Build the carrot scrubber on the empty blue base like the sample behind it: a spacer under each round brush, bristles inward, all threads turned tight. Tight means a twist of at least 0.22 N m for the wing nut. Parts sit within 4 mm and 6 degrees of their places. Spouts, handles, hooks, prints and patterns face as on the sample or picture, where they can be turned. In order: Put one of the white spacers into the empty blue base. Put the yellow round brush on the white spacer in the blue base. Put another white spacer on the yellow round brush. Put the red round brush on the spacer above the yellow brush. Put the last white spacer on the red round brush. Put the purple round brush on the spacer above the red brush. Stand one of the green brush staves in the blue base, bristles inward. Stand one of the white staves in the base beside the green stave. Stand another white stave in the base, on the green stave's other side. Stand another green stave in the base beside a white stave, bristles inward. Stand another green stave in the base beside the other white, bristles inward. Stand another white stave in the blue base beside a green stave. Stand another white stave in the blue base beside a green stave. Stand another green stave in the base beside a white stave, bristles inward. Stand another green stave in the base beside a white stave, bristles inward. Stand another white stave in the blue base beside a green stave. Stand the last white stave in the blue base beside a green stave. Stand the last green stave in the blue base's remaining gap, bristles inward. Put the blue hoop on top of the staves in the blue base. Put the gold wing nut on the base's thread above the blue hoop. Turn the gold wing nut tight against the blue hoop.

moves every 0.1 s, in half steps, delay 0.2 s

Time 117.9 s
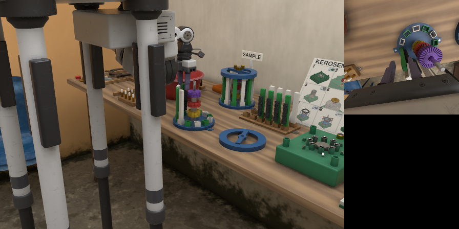C521 R511604609500600500562500421034e430534568

R502440500500492500500
R520426496500474500500
R543434490500454500500e527480513
R573450485500442500500e547494531
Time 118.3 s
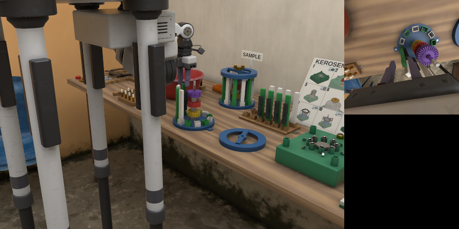C521 R511598609500600500563500423034e430531567

R595466480498438500500e567492542
R608480477498438500500e581502550
R610488477500440500500e587504547
R610498477500444500500
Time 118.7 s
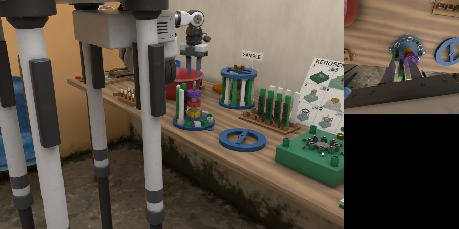C521 R524587606500600500587500451034e440527572

R610500479500446500500
R610504477500446500500e598512534
R610506477500448500500e600522532
R608510477500448500500e601512522
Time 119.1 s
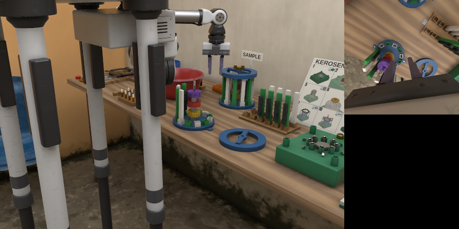C521 R547586601500600500599500489034e458526580

R606510477500450500500
R604512477500450500500
R602516478500452500500
R598522480500454500500
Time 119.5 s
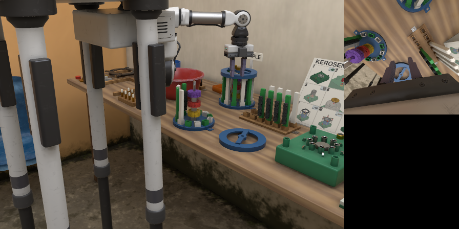C521 R569587596500600500597500526034e479528585

R591528481500458500500
R565538485500470500500
R537548490500482500500
R514556497
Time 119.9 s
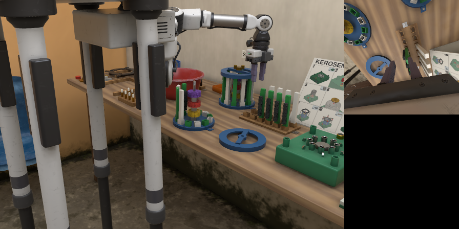C521 R590592592500600500583500556034e499530584

R506552499500498500466
R500536500
hold
hold
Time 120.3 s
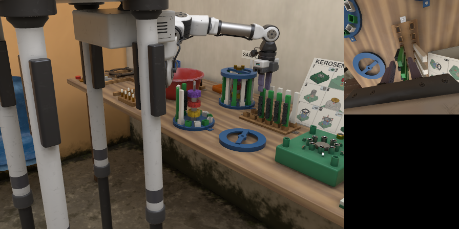C521 R595602591500600500578501562034e505534585

hold
hold
R500500500500500500500
hold
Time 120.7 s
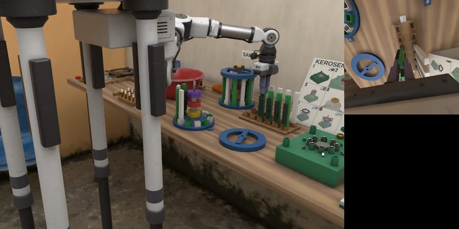C521 R595604591500600500578500562012e505535585

hold
hold
R498472500
R496446500500504500500
R486432497500526500500
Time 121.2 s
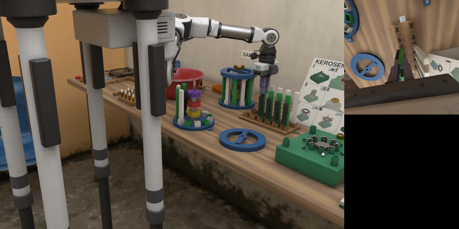C521 R595604591500600500578500562011e504535585

R471438495500550500500
R447450491500572500500
R422466488500582498500
R404480486500586498500e402504510
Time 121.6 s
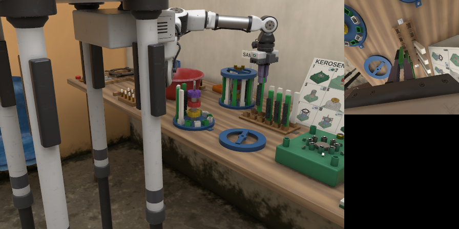C521 R592592591500600500588500548011e501530584

R396490484500588500500e396512506
R392496483500588500500
R390500481500588500500
R388500481500588500500
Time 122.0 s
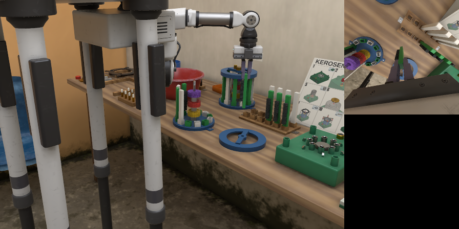C521 R571587587500600500598500482011e483530586

R386500481500590500500
R388500481500588500500
R388500481500588500500
R390504483500588502500
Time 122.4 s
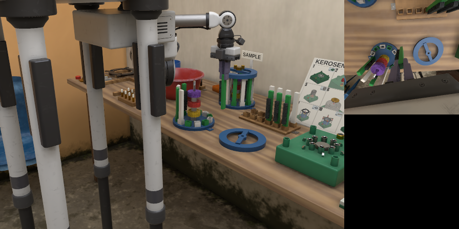C521 R548587583501600500569500427011e460533583

R392508483500588502500
R400516484500588502500e409540451
R412524487500586500500e416524444
R435534491500576500500e437524454
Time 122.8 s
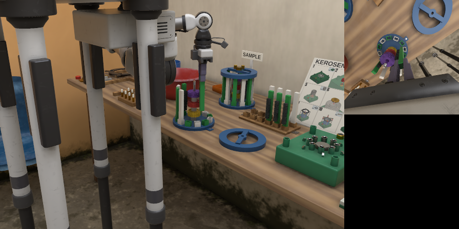C521 R529588580500600500521500402011e438541575

R457538494500560502500
R482526498500534502500
R494510501
R500502500500502500500
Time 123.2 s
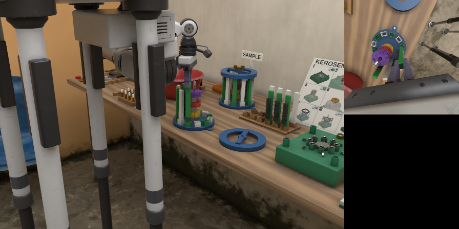C521 R514595577500600500465500406011e424547566

R500500500
hold
R500500500
R504508498
R508518495
R508524495
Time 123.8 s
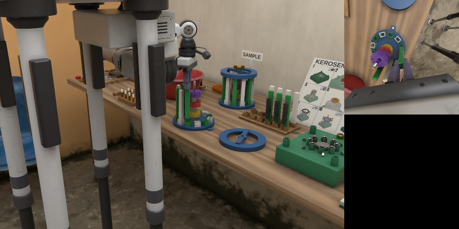C521 R514595578500600500463500407011e424548566

R504526498
R502530500
R502532500
R500522500
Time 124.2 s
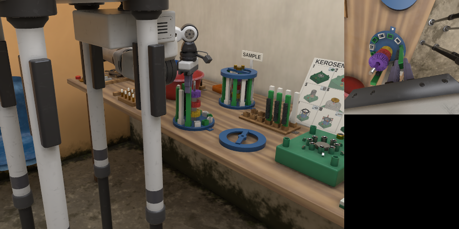C521 R515600577500600500463500407011e425550566

hold
hold
hold
R500506500498500500523
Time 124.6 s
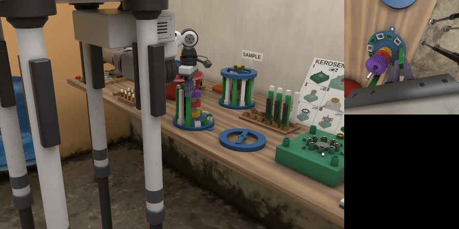C521 R515604577500600500463500407011e424552567

hold
hold
hold
hold
R500498500
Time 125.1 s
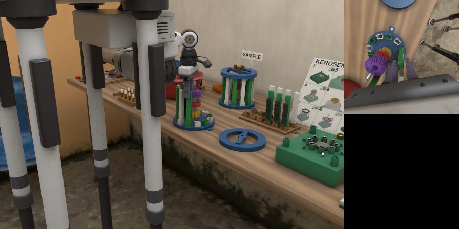C521 R515604577500600500463500407029e424553567

hold
hold
R500468500
R504436502500502500500
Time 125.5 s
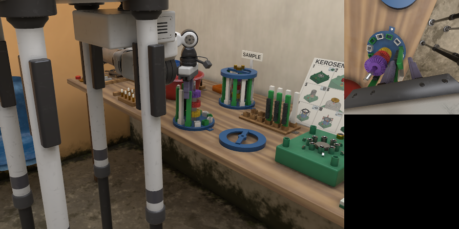C521 R515604577500600500463500407034e424552567

R525424508500510500500
R552434513500516500500
R583452522500520500500
R605468528500520500500
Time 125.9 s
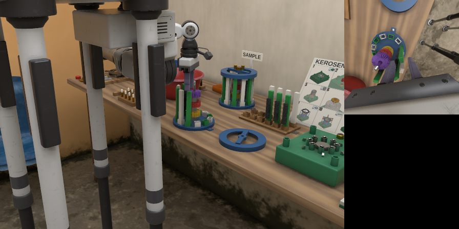C521 R516594577500600500460500408034e427547568

R615484529500520500500
R617492528500518500500
R618498530500518500500
R618502530500518500500
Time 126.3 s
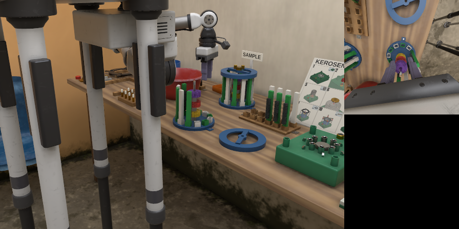C521 R536586582500600500448500415034e446541580

R618506530500518498500
R618508530500516498500
R615510529500516498500
R613512529502516500500
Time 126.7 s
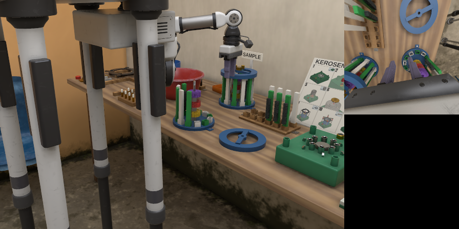C521 R557586588499600499439499421034e470540587

R609514529502516500500
R607516529500516500500
R606522530500514498500
R599530526502514498500
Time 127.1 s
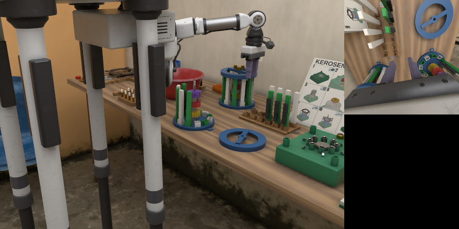C521 R584588594500600499429499429034e494541588

R574542521502510500500
R546554513502506500500
R521560508
R506558503
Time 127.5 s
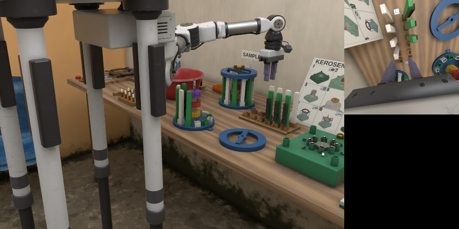C521 R603593599500600499423499437034e514544584

R500538502
hold
hold
R500500500500502500466
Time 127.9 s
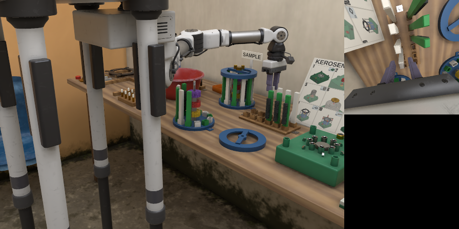C521 R606603600500600500422500437034e517549584

R500500500
R500500500500500500500
hold
hold
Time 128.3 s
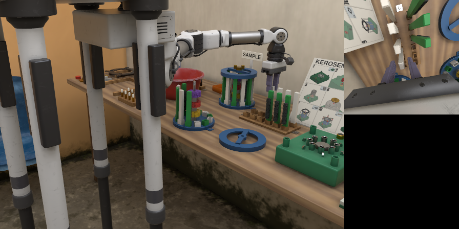C521 R606604600500600500421500438025e517550584

hold
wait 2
R500474500
R496448500500498500500
R486432501500490500500
